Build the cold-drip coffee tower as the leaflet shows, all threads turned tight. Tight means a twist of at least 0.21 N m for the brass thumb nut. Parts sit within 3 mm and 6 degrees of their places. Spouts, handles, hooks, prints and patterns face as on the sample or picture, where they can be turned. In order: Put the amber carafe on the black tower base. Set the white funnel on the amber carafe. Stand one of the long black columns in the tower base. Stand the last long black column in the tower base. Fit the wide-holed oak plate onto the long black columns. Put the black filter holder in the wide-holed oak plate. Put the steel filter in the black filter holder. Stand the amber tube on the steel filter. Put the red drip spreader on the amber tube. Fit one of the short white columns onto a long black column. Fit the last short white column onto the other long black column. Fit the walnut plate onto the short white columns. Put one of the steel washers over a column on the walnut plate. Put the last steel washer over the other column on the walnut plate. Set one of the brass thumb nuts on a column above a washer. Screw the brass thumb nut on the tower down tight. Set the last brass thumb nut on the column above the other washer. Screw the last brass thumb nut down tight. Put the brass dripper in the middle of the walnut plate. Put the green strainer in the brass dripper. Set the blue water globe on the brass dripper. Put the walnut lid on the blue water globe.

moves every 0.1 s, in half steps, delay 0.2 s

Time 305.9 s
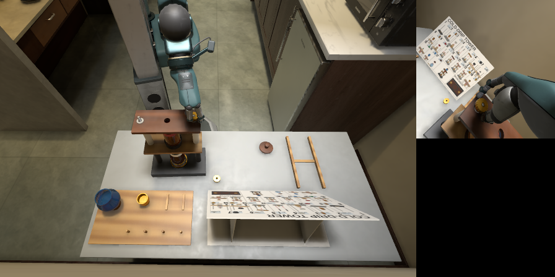C558 R490615340500600500516500401006t499532624i532561625m507545569e470513440

Rt507505499i495494498
Rt508504499i494495498
Rt509504499i493496498
Rt511504499i493496498
Rt512505498i492495497
Rt513506498i493494497
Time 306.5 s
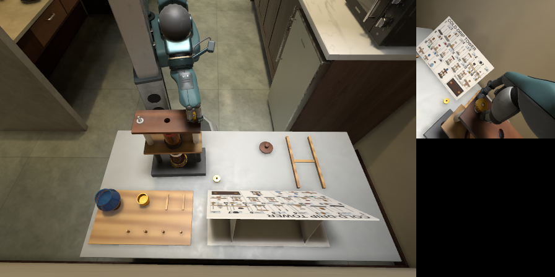C558 R490615340500600500516500401007t503531624i527562625m507545569e470513440

Rt512507498i494493498
hold
Rt505501500i497500500
Rt503497499i498503499
Rt502496499i499504499
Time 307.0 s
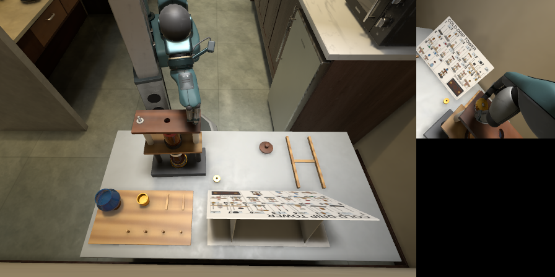C558 R490615340500600500516500401013t515527624i516566625m507545569e470513440

Rt497497499i503503499
Rt489500500i510500500
Rt483505500i515495500
R500502500t484508500i515492500
Rt491509500i508492500
